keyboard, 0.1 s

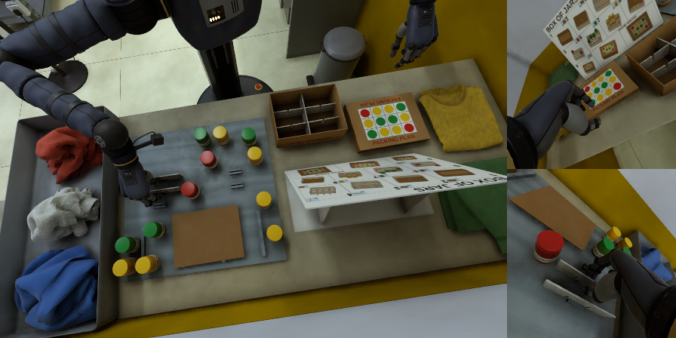R -342 687 133, 0 100 0, 14 0 -99, 18, tips 15 30 124, 24 63 126, 6 63 125, -10 40 66, -22 39 59. L 383 580 495, 0 100 0, -16 0 99, 13, tips 15 -27 124, 15 -66 125, 7 -44 74, -10 -40 66, -22 -39 59. Base. Camera 733, -5 96 28, 100 6 0

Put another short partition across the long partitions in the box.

R> x12
